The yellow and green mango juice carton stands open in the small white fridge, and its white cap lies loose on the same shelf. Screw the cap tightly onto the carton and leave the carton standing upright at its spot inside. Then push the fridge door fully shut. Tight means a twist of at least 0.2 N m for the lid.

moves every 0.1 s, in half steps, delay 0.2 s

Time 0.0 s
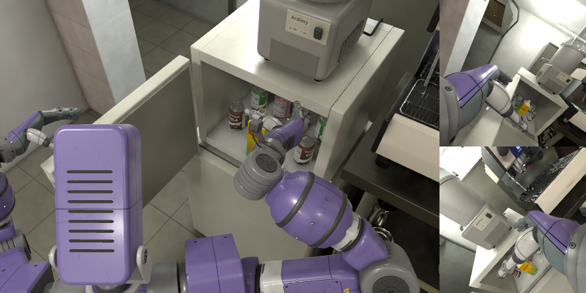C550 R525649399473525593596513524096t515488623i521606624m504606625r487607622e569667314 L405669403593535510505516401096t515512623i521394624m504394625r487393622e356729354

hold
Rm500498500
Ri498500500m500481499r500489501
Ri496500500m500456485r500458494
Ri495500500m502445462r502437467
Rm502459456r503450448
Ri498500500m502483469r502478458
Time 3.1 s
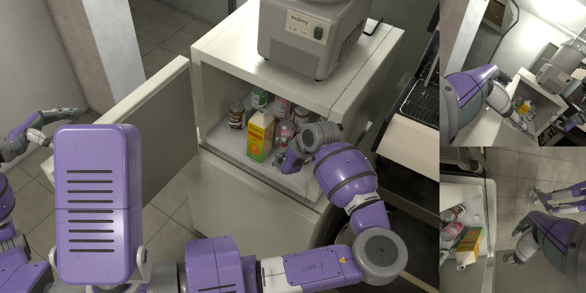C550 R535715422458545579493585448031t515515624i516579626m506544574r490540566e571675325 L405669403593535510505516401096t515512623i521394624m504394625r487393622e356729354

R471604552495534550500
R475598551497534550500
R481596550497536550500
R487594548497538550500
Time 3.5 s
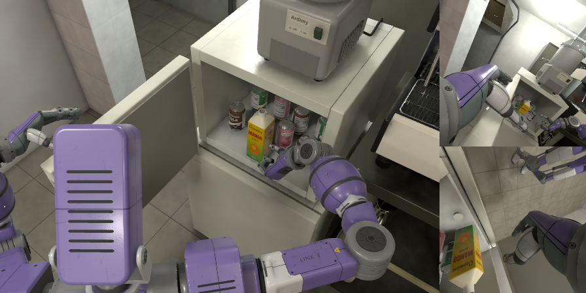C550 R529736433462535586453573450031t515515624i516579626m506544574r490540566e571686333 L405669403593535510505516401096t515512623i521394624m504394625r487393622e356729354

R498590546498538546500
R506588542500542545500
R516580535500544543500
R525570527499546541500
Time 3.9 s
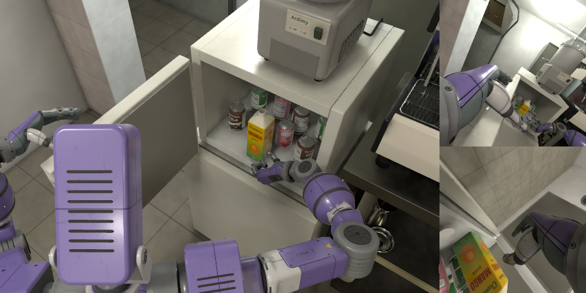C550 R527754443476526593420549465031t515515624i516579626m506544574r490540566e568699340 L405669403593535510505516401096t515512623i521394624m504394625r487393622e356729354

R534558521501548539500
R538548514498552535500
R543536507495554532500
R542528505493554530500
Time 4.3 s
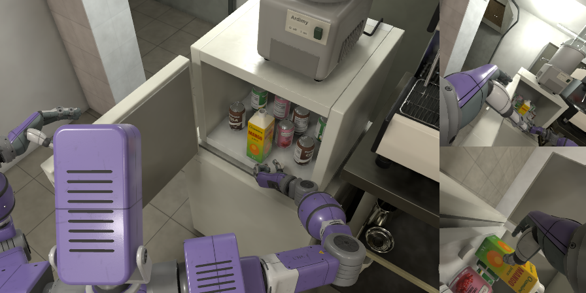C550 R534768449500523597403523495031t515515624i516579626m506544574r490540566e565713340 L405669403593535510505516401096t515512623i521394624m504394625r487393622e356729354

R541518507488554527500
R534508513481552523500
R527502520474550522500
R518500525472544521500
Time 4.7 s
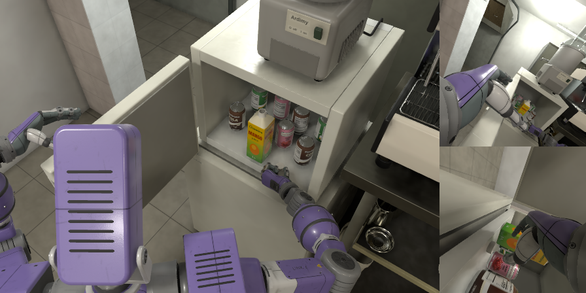C550 R543774450531534589405504531031t515515624i516579626m506544574r490540566e562723335 L405669403593535510505516401096t515512623i521394624m504394625r487393622e356729354

R514498524473534518500
R510498516480524513500
R506498507489512507500
hold
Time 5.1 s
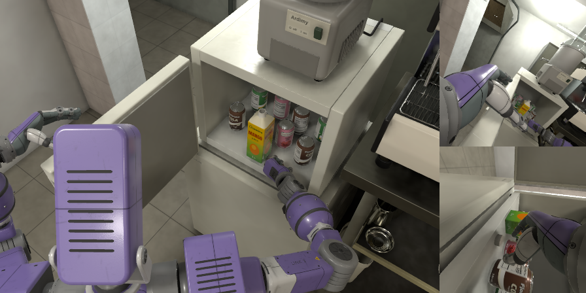C550 R548775454547555569417500556031t515515624i516579626m506544574r490540566e562721340 L405669403593535510505516401096t515512623i521394624m504394625r487393622e356729354

hold
hold
hold
R495516513
R491532523
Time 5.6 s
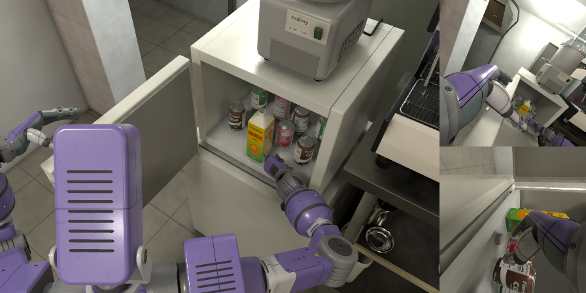C550 R548775454548558566419500559031t515515624i516579626m506544574r490540566e562720342 L405669403593535510505516401096t515512623i521394624m504394625r487393622e356729354

R489538523
R493536514502500500500
R497528505
R499520502
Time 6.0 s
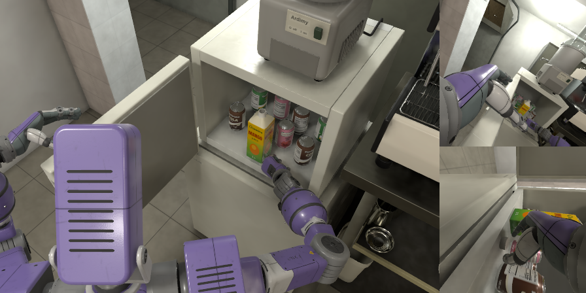C550 R546781458548557566419500559031t515515624i516579626m506544574r490540566e558724345 L405669403593535510505516401096t515512623i521394624m504394625r487393622e356729354

R500510502
hold
hold
hold
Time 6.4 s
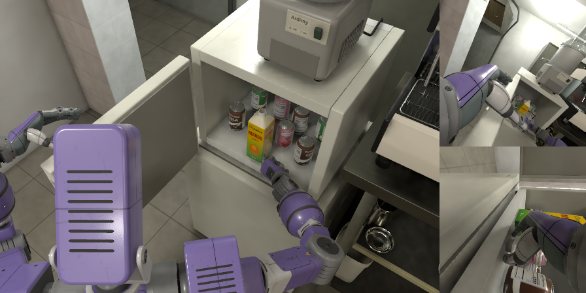C550 R546785459548557567419500559031t515515624i516579626m506544574r490540566e556727346 L405669403593535510505516401096t515512623i521394624m504394625r487393622e356729354

Rt500505500i500495499
hold
Rt500505500i500495500
Rt500504500i500496500
Rt500504500
Rt500504500i500496500
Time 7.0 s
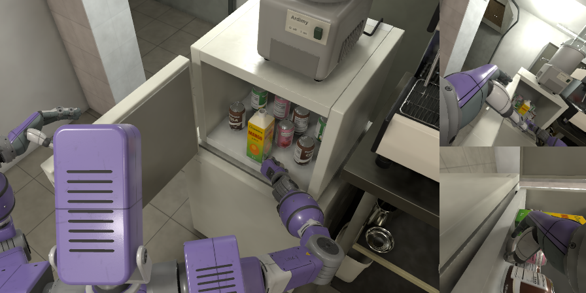C550 R546784459548557567419500559024t515520624i516574625m506544574r490540566e556727346 L405669403593535510505516401096t515512623i521394624m504394625r487393622e356729354

Rt499504500i499496500
Rt499504500i499496500
Rt500504500i500496500
Rt500504500i500495500
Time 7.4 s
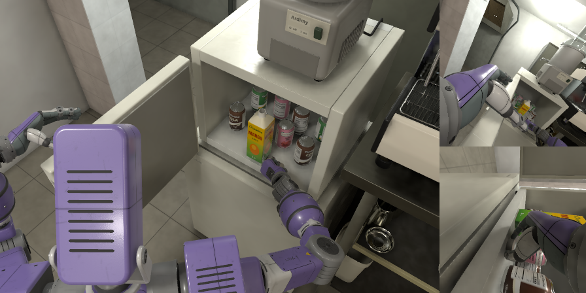C550 R546784459548557567419500559018t515524624i516570625m506544574r490540566e556727346 L405669403593535510505516401096t515512623i521394624m504394625r487393622e356729354

Rt500502499i500497499
Rt501507498i501493498m500500498r500500498
Rt501512497i501489497m500500497r500500497
Rt501513497i501489497m500500497
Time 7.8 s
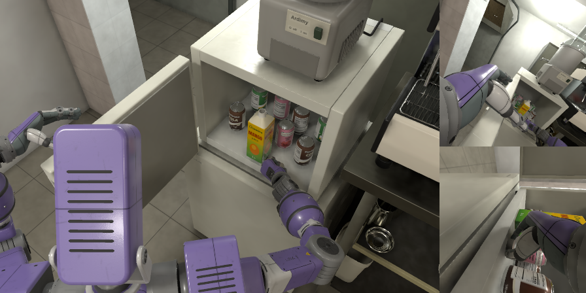C550 R546784459548557567419500559015t515526625i515568626m506544574r490540566e556727346 L405669403593535510505516401096t515512623i521394624m504394625r487393622e356729354

R500490498i501488497m500500497r500500497
R501472496t501513497i502487497m500500497r500500497
R503446493m500500497
R502426489498500500500m500500497r500500497
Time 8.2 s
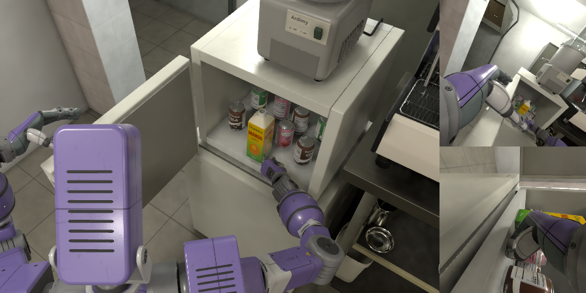C550 R546784458548557567419500559013t515527624i515567625m506544571r490540563e556727346 L405669403593535510505516401096t515512623i521394624m504394625r487393622e356729354

R500410490t501514496m500500497
R499406494m500500497r500501497
R496406499500502500500m500500497
R495406503
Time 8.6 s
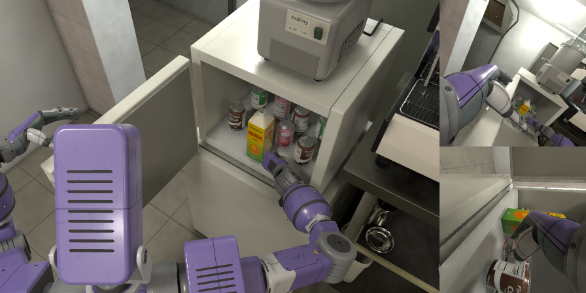C550 R546770457548557566419500559013t515528624i515567625m506544567r490540559e562717344 L405669403593535510505516401096t515512623i521394624m504394625r487393622e356729354

R495406505500502500500i502486496m500501498r500501499
R495404505500502500500
R493404506
R493406506500502500500r500501499
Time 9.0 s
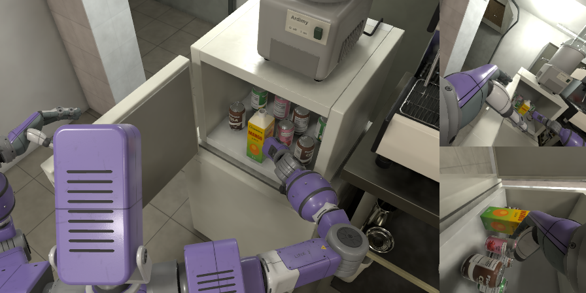C550 R546751457549557566420500560013t515528624i515567625m506544564r490542557e566707343 L405669403593535510505516401096t515512623i521394624m504394625r487393622e356729354

R489412513500504500500
R477420526500506500500
R461438544500506500500
R448468559500508500500
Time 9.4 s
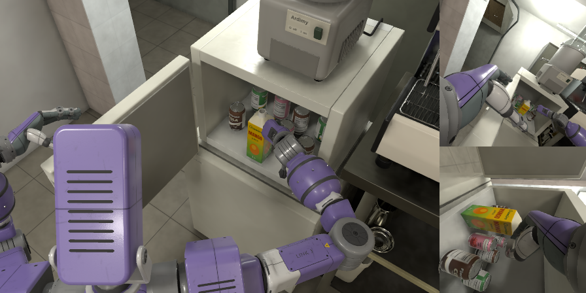C550 R544731458551557565421500561013t515528624i515567625m506545563r490543556e566702345 L405669403593535510505516401096t515512623i521394624m504394625r487393622e356729354

R441490563500510500500
R448500557500508500500
R459500544502506500500
R470500531502504500500
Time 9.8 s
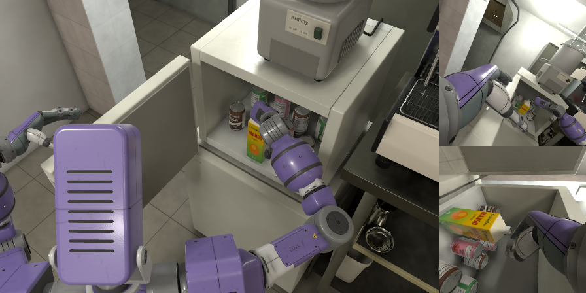C550 R534723469554558561425500566013t515528624i515567625m506545563r490543556e557710359 L405669403593535510505516401096t515512623i521394624m504394625r487393622e356729354

R480500521
R492500510500502500500
hold
hold
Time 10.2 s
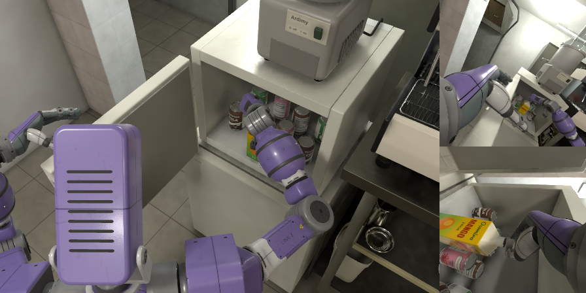C550 R528723476556558560427500568013t515528624i515567625m506545563r490543556e549713367 L405669403593535510505516401096t515512623i521394624m504394625r487393622e356729354

hold
hold
R500504498502500500500
R499508496504500501500
R499510496507500503500
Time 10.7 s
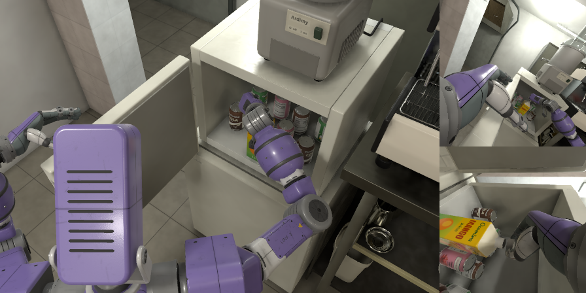C550 R528723476556558559427500569013t515528624i515567625m506545563r490543556e549713368 L405669403593535510505516401096t515512623i521394624m504394625r487393622e356729354

R501510498
R502510500
R502510500502500500500
R500510500
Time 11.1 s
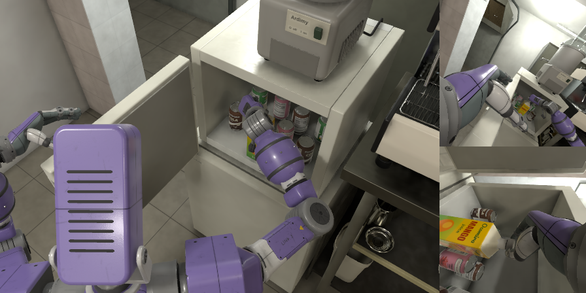C550 R527725475556556561427497569013t515528624i515567625m506545563r490543556e550714366 L405669403593535510505516401096t515512623i521394624m504394625r487393622e356729354

R500512500
R500510502
R500512500
R500508500
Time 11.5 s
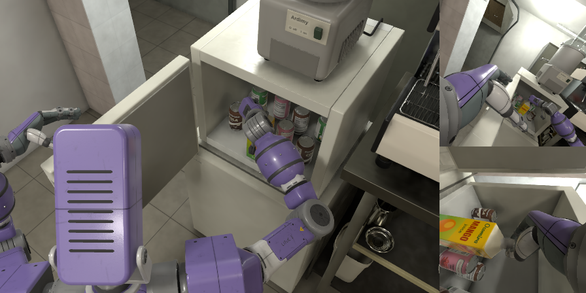C550 R527727475556556562427497568013t514528624i515567625m506545563r490543556e550715365 L405669403593535510505516401096t515512623i521394624m504394625r487393622e356729354

hold
hold
Rt503513497
hold
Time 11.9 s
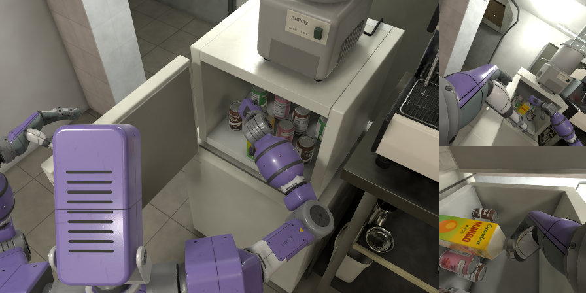C550 R527728475556555562427496568013t514528624i515567625m506545563r490543556e550716365 L405669403593535510505516401096t515512623i521394624m504394625r487393622e356729354

R500500500500500500500
hold
hold
hold
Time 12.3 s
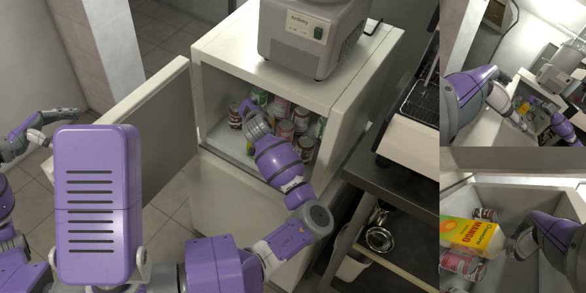C550 R527728475556555562427496568013t514528624i515567625m506545563r490543556e550716365 L405669403593535510505516401096t515512623i521394624m504394625r487393622e356729354

R500500500
hold
hold
hold
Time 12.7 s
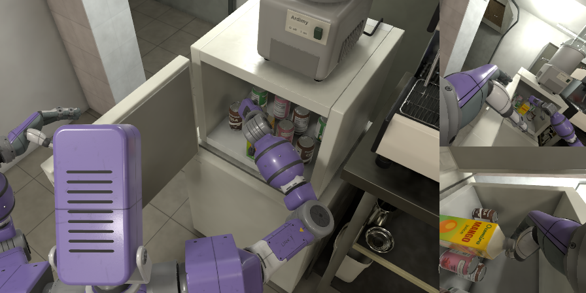C550 R527728475556555562427497568013t515527624i515567625m506545563r490543556e550716365 L405669403593535510505516401096t515512623i521394624m504394625r487393622e356729354

Rt502510498i501491498
Rt500503499i500497499
Rt500499500i500501500
Rt500499500i500501500
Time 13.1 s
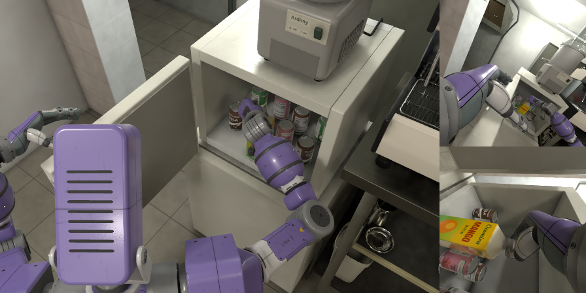C550 R527728475556555562427497568013t515527624i515567625m506545563r490543556e550716365 L405669403593535510505516401096t515512623i521394624m504394625r487393622e356729354

Rt500498500i500502500
Rt500498500i500502500
Rt500493500i500506500m500499502r500499502
Rm500499506r500499505
